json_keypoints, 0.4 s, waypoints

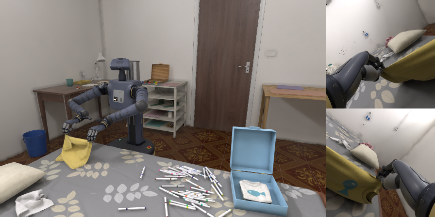R 580 -147 162, 55 -1 -84, 84 -1 55, 0, tips 16 54 118, 23 55 124, 4 56 125, -12 51 122, -28 53 109. L 585 119 162, 54 -1 -84, -84 1 -54, 0, tips 15 -50 120, 23 -57 125, 3 -54 125, -13 -51 122, -28 -53 109. Base. Camera 1508 1233 791, -84 -46 -28, -48 88 0
{"right": {"points": [514.3, -145.9, 262.2, 571.5, -147.2, 156.3, 588.2, -147.4, 167.2], "thumb": [16.3, 54.4, 117.8], "index": [23.2, 54.7, 124.4], "middle": [3.9, 55.8, 125.0], "ring": [-12.2, 50.8, 121.9], "little": [-27.6, 53.2, 109.2]}, "left": {"points": [519.4, 120.1, 262.9, 576.1, 119.6, 156.6, 592.9, 119.3, 167.5], "thumb": [14.7, -49.5, 120.4], "index": [23.2, -56.8, 125.0], "middle": [3.4, -54.5, 124.7], "ring": [-12.7, -50.7, 121.7], "little": [-27.8, -53.0, 109.2]}, "base": [0.0, 0.0, 0.000]}

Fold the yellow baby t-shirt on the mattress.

{"right": {"points": [478.6, -144.6, 228.9, 542.7, -146.5, 127.0, 558.6, -146.6, 139.0], "thumb": [21.1, 77.2, 101.0], "index": [19.7, 33.3, 114.2], "middle": [5.0, 43.7, 119.3], "ring": [-12.2, 50.7, 121.9], "little": [-27.6, 52.2, 109.2]}, "left": {"points": [482.0, 120.1, 229.1, 546.0, 119.4, 127.1, 561.9, 119.1, 139.1], "thumb": [21.4, -80.1, 100.1], "index": [19.2, -33.8, 113.7], "middle": [4.7, -43.2, 119.2], "little": [-27.7, -52.9, 109.2]}}
